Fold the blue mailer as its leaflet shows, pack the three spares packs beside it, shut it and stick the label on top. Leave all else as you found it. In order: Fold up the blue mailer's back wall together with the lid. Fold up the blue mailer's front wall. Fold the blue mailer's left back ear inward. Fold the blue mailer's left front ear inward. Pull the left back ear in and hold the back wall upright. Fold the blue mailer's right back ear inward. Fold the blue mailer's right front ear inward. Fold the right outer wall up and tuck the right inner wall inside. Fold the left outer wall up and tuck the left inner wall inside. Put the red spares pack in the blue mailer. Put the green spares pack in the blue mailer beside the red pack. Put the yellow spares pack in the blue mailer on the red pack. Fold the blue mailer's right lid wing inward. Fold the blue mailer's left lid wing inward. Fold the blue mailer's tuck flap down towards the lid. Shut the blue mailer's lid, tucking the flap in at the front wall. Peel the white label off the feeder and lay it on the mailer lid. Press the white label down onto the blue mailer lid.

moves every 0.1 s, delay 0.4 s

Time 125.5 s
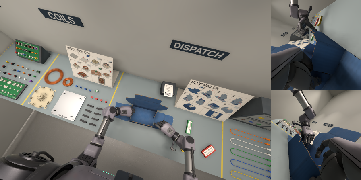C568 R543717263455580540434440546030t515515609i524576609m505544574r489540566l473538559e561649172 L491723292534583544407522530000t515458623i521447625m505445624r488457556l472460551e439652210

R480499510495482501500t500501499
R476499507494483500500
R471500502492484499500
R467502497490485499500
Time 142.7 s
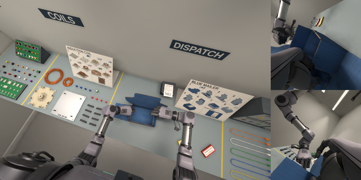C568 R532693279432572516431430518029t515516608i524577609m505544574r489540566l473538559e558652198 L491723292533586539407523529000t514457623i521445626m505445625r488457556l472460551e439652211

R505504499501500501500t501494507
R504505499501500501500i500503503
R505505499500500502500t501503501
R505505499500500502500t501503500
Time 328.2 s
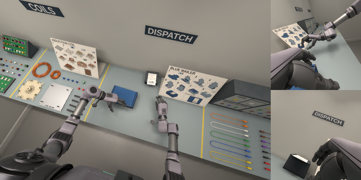C569 R546709308488559580511421560033t515523625i523571625m505571625r489540566l473538560e547654190 L465698292519592465402514484071t569461614i528373613m505378623r489452600l473463576e407646235

Lt494502506i499507507m500526517r500505504l499497497
Lt494511513i498513512m500581517r505554522l505523512
Lt486517516i497525518m500606478r509597499l514565506
Lt478519513m500581442r507592457l516578473
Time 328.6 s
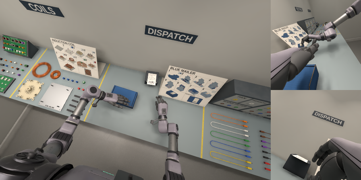C569 R546709308488559580511421560033t515523625i523571625m505571625r489540566l473538560e547654190 L465698292519592465402514484028t558398576i530360601m505349605r480357599l457382590e407646235

Lt483513507i499513507r504553442l511555452
Lt490505500i499508503m500504473l503520462
Lt497504502m500499493
Lt498502501r500499494l500500495
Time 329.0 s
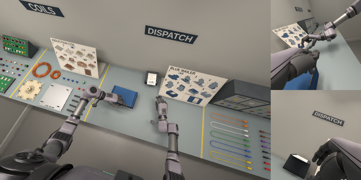C569 R546709308488559580511421560033t515523625i523571625m505571625r489540566l473538560e547654190 L465698292519592465402514484000t540416593i527384619m505460579r489460586l472458584e407646235

Li500501501r500499495l500499496 B503504500
Lt499501501 B510514501
L499499502t499501500 B519526502
B526535502
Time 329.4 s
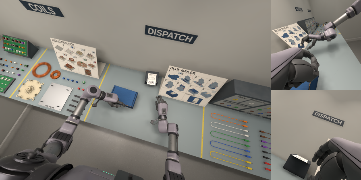C569 R546709308488559580511421560033t515523625i523571625m505571625r489540566l473538560e547654190 L465698292519592465402514484000t534421594i526390621m505460565r489464562l473465558e407646235

B528538502
B523531502
B514519502
hold
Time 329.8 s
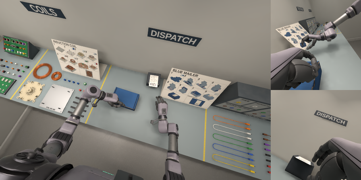C569 R538708316487559580511421560033t515523625i523571625m505571625r489540566l473538560e540652195 L457696299519592465402514483000t532422595i526390621m505460564r489463558l473464555e400645240

hold
hold
hold
hold
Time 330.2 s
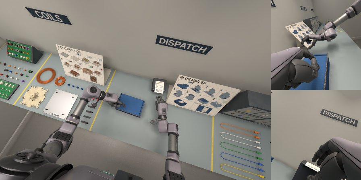C569 R546709309488559580511421560033t515523625i523571625m505571625r489540566l473538560e546653190 L465697293519592465402514484000t532422595i526390621m505460564r489463558l473464555e407646235

hold
R505504517
R509507534
R510505538
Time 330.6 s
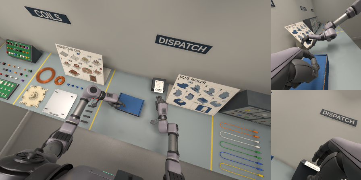C569 R543710310488559580511421560033t515523625i523571625m505571625r489540566l473538560e543654192 L462698294519592465402514484000t532422595i526390621m505460564r489463558l473464555e404647237

R507504528
R504503519
R503501517
R503500517
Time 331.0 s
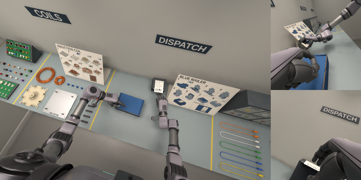C569 R546712321488559580511421560033t515523625i523571625m505571625r489540566l473538560e547653205 L462698295519592465402514484000t532422595i526390621m505460564r489463558l473464555e404647237

R503500515
R502500510
hold
hold
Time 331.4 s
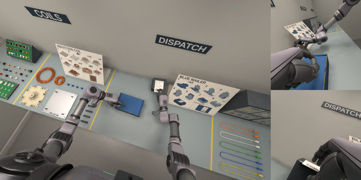C569 R548712329488559580511421560033t515523625i523571625m505571625r489540566l473538560e550651216 L462698294519592465402514484000t532422595i526390621m505460564r489463558l473464555e404647237

Rt500502500i500498500m500498500
Rt500506500i500495500m500495500
Rm500495500
Rt500506500i500495500m500495500
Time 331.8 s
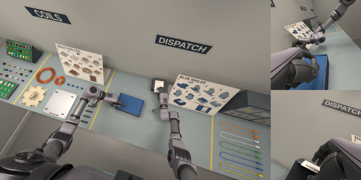C569 R548713331488559580511421561033t515523625i523571625m505571625r489540566l473538560e551650219 L462698294519592465402514484000t532422595i526390621m505460564r489463558l473464555e404647237

Rt500505500i500495500m500495500
Rt500505500i500495500m500495500
Rt500505500i499495500m500495500
Rt500505500i499495500m500495500
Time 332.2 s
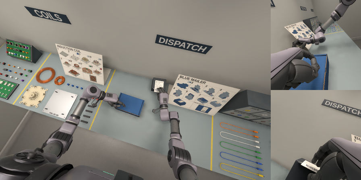C569 R548712331488559580511421561022t515529625i522566625m505566625r489540566l473538560e551650219 L462698294519592465402514484000t532422595i526390621m505460564r489463558l473464555e404647237

Rt500505500i499495500m500495500
Rt500505500i499494500m500494500
Rt500506500i499494500m500499500
Rt500507499i499494499
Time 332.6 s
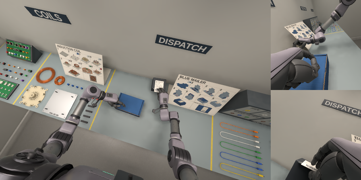C569 R548712331488559580511421560010t515535625i522560626m505560626r489540566l473538560e551650219 L462698294519592465402514484000t532422595i526390621m505460564r489463558l473464555e404647237

Rt500505498i500498499m500496498
Rt501508497i500496498m500493497r500500498l500500498
Ri500495498m500493497r500500497
Rt500507497i500495498m500493497l500500497
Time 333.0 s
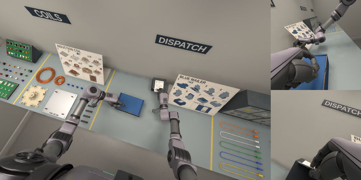C569 R548712331488559580511421560004t515538625i521555626m505559626r489540566l473538560e551650219 L462698294519592465402514484000t532422595i526390621m505460564r489463558l473464555e404647237

Rt500508497i500494498m500493497r500500497
Rt500508497m500493497r500500497l500500498
Rm500493497l500500498
R500501499r500500497l500500498
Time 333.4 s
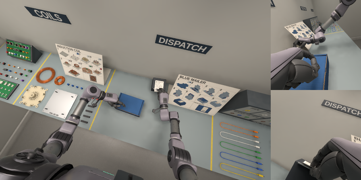C569 R548712331488559580511421560000t516541624i521554625m505557626r489540563l473538558e551650219 L462698294519592465402514484000t532422595i526390621m505460564r489463558l473464555e404647237

R500494500l500500498
R500485499t501508497i500494497r500501497l500501498
R499479496t501509497l500501498
R498477492r500501498l500501498
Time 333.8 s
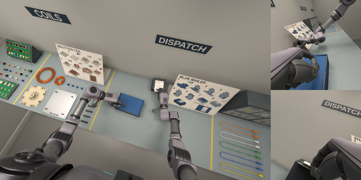C569 R548712331488559580511421560000t515541624i521554625m505556625r489540560l473538555e551650219 L462698294519592465402514484000t532422595i526390621m505460564r489463558l473464555e404647237

R497473487t501504499i500496499m500499500r500501499
R496472481r500501499l500501499
R493474476501498500500r500502499
R488476474501496501500t501505498m500498499l500501499
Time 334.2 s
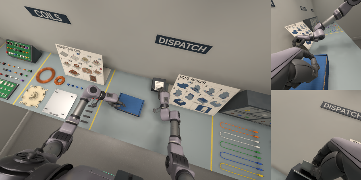C569 R548704330488559579511421561000t515542623i521553625m505554624r488541557l473539552e547652209 L462698294519592465402514484000t532422595i526390621m505460564r489463558l473464555e404647237

R478482471502492501500t501507498i500495498m500497498
R469489468503488501500t501505498i500496498
R465493466504485502500t501507498i500495498
R463494465504484502500t501508497
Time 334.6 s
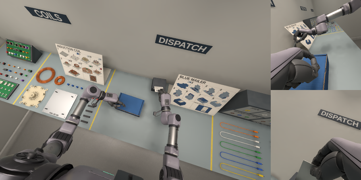C569 R543692319484559579509421560000t515541624i521553625m505554625r488543556l472540551e538654194 L462698294519592465402514484000t532422595i526390621m505460564r489463558l473464555e404647237

R463495466504484502500i500494498
R461495465504483502500
R461494465505483503500m500497499
R464494467504484503500
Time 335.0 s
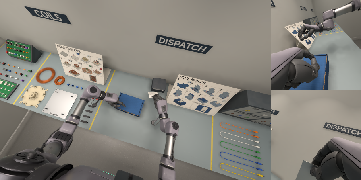C569 R530689306469555578499418558000t515542623i521553625m505554625r488543556l472540551e532653182 L462698294519592465402514484000t532422595i526390621m505460564r489463558l473464555e404647237

R477497480503490502500
R491499493
Rt501506498i500495498m500498499
R501500500500499500500t501504499i500496498
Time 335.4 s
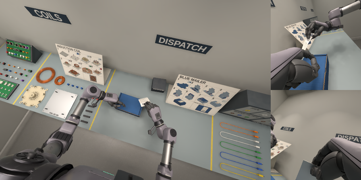C569 R513686291450549571489415552000t515542623i521553625m505554625r488543556l472540551e527650174 L462698294519592465402514484000t532422595i526390621m505460564r489463558l473464555e404647237

R500500500
Rm500499500
L503500498
L516503489
